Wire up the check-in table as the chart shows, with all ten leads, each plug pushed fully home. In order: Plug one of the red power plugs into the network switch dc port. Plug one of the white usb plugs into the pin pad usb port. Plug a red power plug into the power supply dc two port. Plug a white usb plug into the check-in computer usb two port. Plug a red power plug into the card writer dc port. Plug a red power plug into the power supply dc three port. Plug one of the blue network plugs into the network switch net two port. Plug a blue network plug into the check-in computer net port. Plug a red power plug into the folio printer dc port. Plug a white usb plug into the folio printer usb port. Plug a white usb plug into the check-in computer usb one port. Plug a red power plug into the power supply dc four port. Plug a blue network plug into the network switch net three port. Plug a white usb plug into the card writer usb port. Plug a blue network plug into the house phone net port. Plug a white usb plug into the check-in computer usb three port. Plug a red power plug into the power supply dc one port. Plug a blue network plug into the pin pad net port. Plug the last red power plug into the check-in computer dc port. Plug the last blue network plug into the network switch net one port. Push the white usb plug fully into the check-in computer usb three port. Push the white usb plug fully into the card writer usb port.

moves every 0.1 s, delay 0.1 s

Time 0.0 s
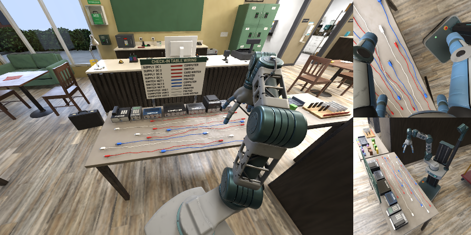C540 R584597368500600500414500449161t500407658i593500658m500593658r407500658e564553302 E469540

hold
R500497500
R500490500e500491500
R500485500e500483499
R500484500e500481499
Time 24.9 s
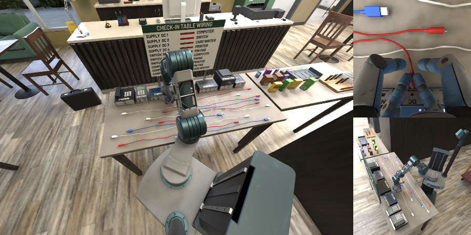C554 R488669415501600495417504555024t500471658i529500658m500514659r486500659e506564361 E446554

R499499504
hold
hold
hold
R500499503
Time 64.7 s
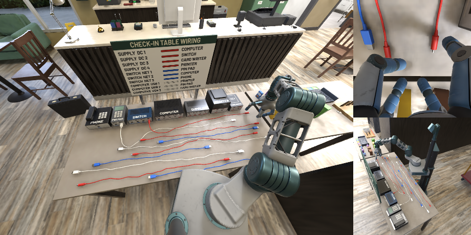C554 R655669379517599503558488581038t500472658i586500659m500528657r472500657e610578319 E516554

R503514501i504500499
R501511499i505500499
R501506493i505500498
R502502487i504500499
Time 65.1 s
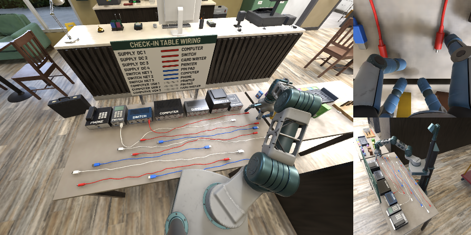C554 R656673377517598503558488581038t500472658i592500658m500528657r472500657e612579320 E516554

R503499483
R503500481e505493486
R502500484e504495487
R502498488
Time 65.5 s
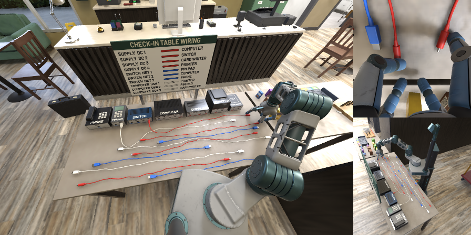C554 R657673370517598503558487581038t500472657i594500657m500528657r472500657e613576314 E516554

R498489496
R492480502499500501500
R478481508499500504500
R465488512498500507500
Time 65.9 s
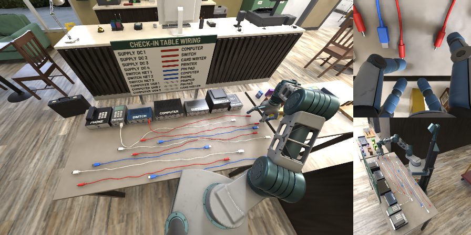C554 R653666371515599503558489581038t500472657i593500658m500528657r472500657e611572313 E516554

R461494513498500509500
R465496511498500509500
R474498507499500508500
R481498505499501506500
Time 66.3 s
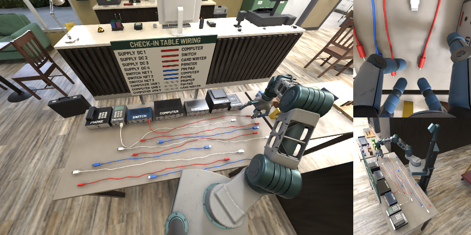C554 R637664376502600500559498581038t500472657i593500658m500528657r472500657e608571315 E516554

R490499503
R496500502500500502500
hold
hold
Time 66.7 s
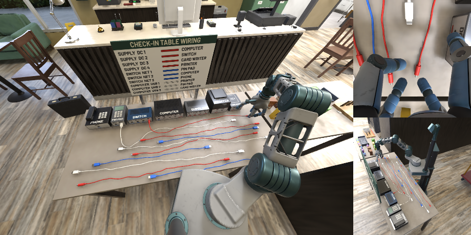C554 R635664377500600500559500581038t500472657i593500658m500528657r472500657e607572316 E516554

Ri503500498
Ri493500502
Ri485500505
hold
Ri485500504
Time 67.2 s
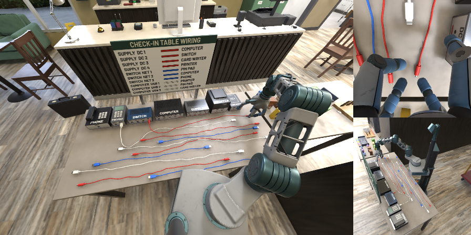C554 R635664377500600500559500581038t500472657i583500661m500528657r472500657e608572316 E516554

Ri485500503
Ri485500503
Ri485500502
Ri485500501
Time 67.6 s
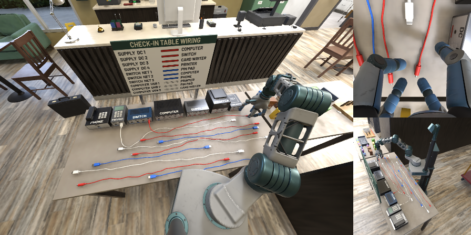C554 R635664377500600500559500581038t500472657i564500665m500528657r472500657e608572316 E516554

Ri485500501
Ri485500500
Ri485500499
Ri506500498
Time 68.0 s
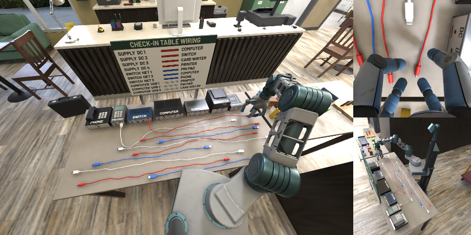C554 R635664377500600500559500581038t500472657i549500665m500528657r472500657e608572316 E516554

Ri491500498
Ri490500498
Ri486500498
Ri490500498
